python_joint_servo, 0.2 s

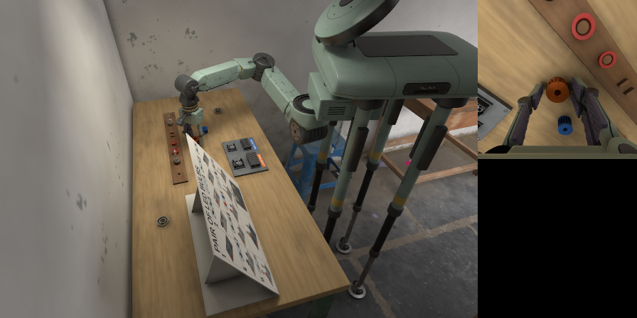R joints 68 106 -80 109 -72 94 -18, 672 -89 911, 0 0 -100, 87 -49 0, 51. Torso joints 600. Base. Camera 456 909 1657, 3 -76 -65, -100 -1 -3
arm.servo_j([1.193, 1.850, -1.404, 1.903, -1.252, 1.632, -0.319])
arm.gripper.move(0.051)
torso.move(0.600)
base.move(0.000, 0.000, 0.000)

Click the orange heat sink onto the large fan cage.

arm.servo_j([1.194, 1.850, -1.404, 1.903, -1.251, 1.632, -0.314])
arm.gripper.move(0.027)
